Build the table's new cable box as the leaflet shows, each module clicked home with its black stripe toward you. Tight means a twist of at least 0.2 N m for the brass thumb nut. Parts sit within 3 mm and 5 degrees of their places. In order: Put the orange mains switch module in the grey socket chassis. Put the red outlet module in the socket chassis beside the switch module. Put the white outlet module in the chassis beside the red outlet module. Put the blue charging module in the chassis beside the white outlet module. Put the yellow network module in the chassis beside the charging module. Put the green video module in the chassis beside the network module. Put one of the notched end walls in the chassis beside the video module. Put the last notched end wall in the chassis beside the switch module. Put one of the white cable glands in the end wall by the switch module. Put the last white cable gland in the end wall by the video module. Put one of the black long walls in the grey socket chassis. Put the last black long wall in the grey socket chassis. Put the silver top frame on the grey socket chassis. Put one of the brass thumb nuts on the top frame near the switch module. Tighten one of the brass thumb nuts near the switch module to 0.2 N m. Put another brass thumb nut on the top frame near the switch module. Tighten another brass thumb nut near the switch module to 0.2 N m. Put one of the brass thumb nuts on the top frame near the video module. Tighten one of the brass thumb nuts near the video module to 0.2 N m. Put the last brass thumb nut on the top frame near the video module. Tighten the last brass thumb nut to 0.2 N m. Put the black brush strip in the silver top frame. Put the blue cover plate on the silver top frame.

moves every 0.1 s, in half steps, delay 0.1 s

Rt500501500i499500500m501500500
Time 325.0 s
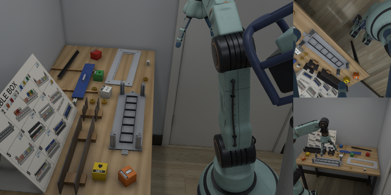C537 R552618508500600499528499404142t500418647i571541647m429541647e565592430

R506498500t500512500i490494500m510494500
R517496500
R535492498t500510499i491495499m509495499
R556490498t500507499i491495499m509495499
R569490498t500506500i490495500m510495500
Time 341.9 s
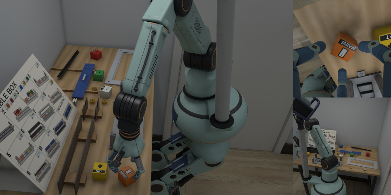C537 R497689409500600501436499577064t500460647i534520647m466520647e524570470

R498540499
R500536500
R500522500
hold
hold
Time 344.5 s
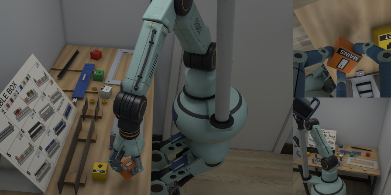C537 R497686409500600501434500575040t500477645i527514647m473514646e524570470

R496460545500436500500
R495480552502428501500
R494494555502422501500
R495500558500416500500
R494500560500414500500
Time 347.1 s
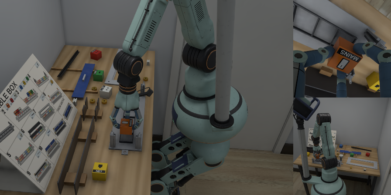C537 R493687458500600498497498400040t500477645i527514647m473514646e528556499

R500536500
R500528500
R500524500
R500524500
R498528499i467488483
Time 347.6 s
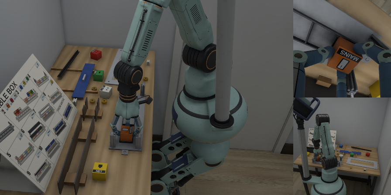C537 R493694458500600498497498400040t500477645i527514646m473514646e525559496

R500522500500500500500t500517492i470484484m530484484
R500506500
R500500500
hold
hold
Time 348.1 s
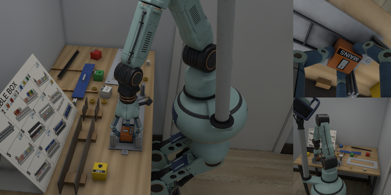C537 R493696458500600497497497400040t500477644i527514646m473513646e524559496

Rt500513494i476488490m523488490
Rt500505499i492496498m508496498
Rt500499500i501500500m499500500
R500502500t500497500i502501500m498501500
Rt500495500i504502500m496502500
Rt500486501i507506500m492506500
Ri507506500m494506500
Rt500491501i503503500m498503500
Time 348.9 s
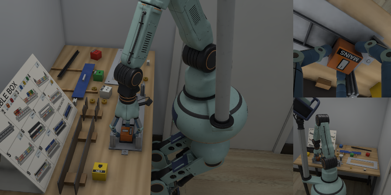C537 R493696458500600498497498400058t500466645i534518646m466518646e524559495

Rt500497501i500501500
Rm501500500
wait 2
R500498500
R500486500
R500468500
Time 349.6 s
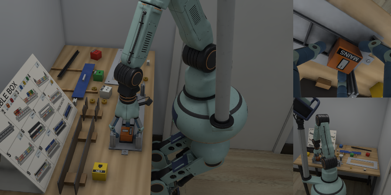C537 R493696458500600498497498400064t500461647i535520646m465520646e524559495

R499440504500502500500
R495422513500508500500
R486438542500526500500
R476464568501544498500
R471484581501554498500
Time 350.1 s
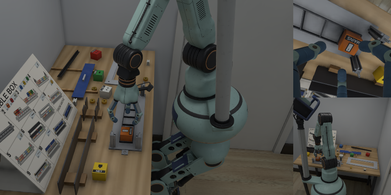C537 R491680465500600497483497401064t500461647i535520646m465520646e534553505

R471494583501556498500
R470498589501560498500
R468500597503564499500
R464500600503566499500
R465498598503564499500
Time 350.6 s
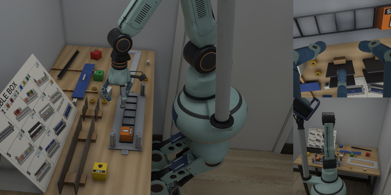C537 R483679489500600497433498426064t500461647i535520646m465520646e537551513

R467498599503564499500
R467500599503566499500
R467500599503566499500
R464500600503566499500
R464500600503564499500
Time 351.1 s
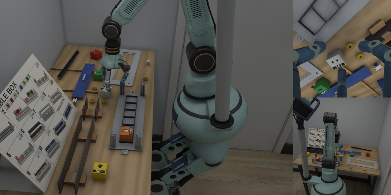C537 R474678516500600498402500479064t500461647i535520646m465520646e535552517

R464500600503566499500
R467500599503566499500
R465500598503566499500
R465498598503564499500
R466500601502564501500
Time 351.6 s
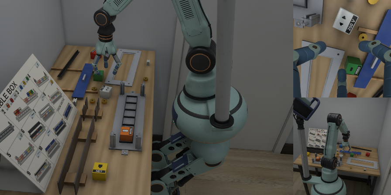C537 R465678543501600498408502540064t500461647i535520646m465520646e526556523

R466500601502566501500
R467500599503566499500
R465500598503564499500
R465500598502564501500
R468498597502564501500
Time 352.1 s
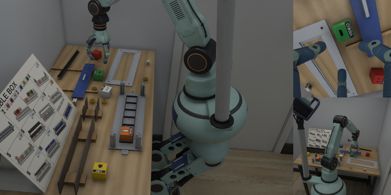C537 R455678573501600499454502589064t500461647i535520646m465520646e515564537

R468498597502566501500
R465498598502566501500
R465500598502564501500
R468506595502562501500
R470512589502560501500
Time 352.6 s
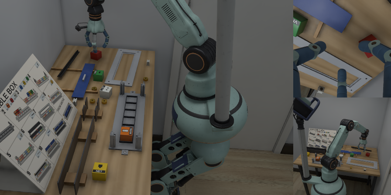C537 R447678597501600499508501600064t500461647i535520646m465520646e508573548

R473530577502552501500
R479546562500540500500
R486546537502524501500
R494536515502510501500
R499518502
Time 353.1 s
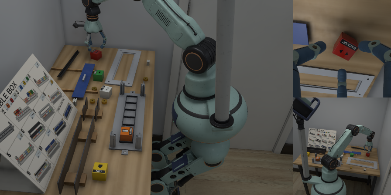C537 R441688614501600499544500590064t500461647i535520646m465520646e500589561

R500508500
hold
R500500500500500500500
R500500500
R504508501
R507516503
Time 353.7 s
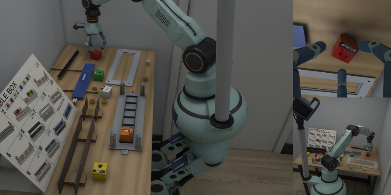C537 R441689614501600500544500590064t500461647i535520646m465520646e500590561

R506526502
R502534501
R500532500
R500524500
R500512500
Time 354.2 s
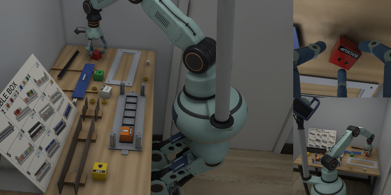C537 R442696614501600500544500590064t500461647i535520646m465520646e499592562

hold
hold
Rt500506500i495497500m505497500
Rt500512500i490494500m510494500
Rt500512500i490494500m510495500
Rt500512500i490494500m510495500
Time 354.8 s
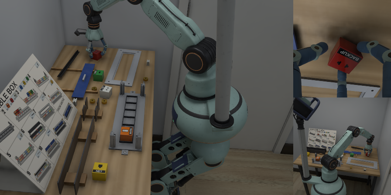C537 R442697614501600500544500590049t500469647i529516647m471516647e499593563

Rt500502499i497499499m503499499
Rt500506497i487495495m512494495
Rt500514493i476488489m523488489
Rt500520490i470484484m531485484
hold
